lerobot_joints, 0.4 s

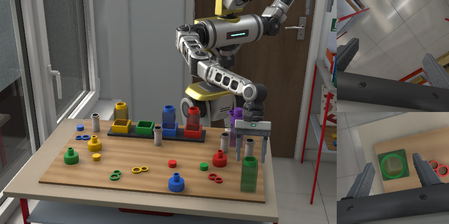R joints 86 24 -87 32 -112 70 49, 686 -359 126, 33 -26 -91, -61 -79 0, 66. L joints 9 137 26 104 -33 104 -151, 277 293 455, 0 0 -100, 0 100 0, 110. Torso joints 477. Base. Camera 1627 -1169 847, -80 43 -42, 48 88 0
{"right_j1.pos": 85.7, "right_j2.pos": 24.1, "right_j3.pos": -87.0, "right_j4.pos": 31.9, "right_j5.pos": -111.5, "right_j6.pos": 70.4, "right_j7.pos": 48.8, "right_grip.pos": 60, "left_j1.pos": 9.4, "left_j2.pos": 137.5, "left_j3.pos": 25.5, "left_j4.pos": 103.7, "left_j5.pos": -33.3, "left_j6.pos": 104.4, "left_j7.pos": -151.1, "left_grip.pos": 100, "t1.pos": 476.6, "forward.pos": 0.0, "left.pos": 0.0, "turn_left.pos": 0.0}

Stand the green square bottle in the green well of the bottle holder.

{"right_j1.pos": 82.0, "right_j2.pos": 22.4, "right_j3.pos": -87.2, "right_j4.pos": 28.6, "right_j5.pos": -111.8, "right_j6.pos": 66.1, "right_j7.pos": 48.5, "right_grip.pos": 60, "left_j1.pos": 9.4, "left_j2.pos": 137.5, "left_j3.pos": 25.5, "left_j4.pos": 103.8, "left_j5.pos": -33.3, "left_j6.pos": 104.4, "left_j7.pos": -151.0, "left_grip.pos": 100, "t1.pos": 476.6, "forward.pos": 0.0, "left.pos": 0.0, "turn_left.pos": 0.0}
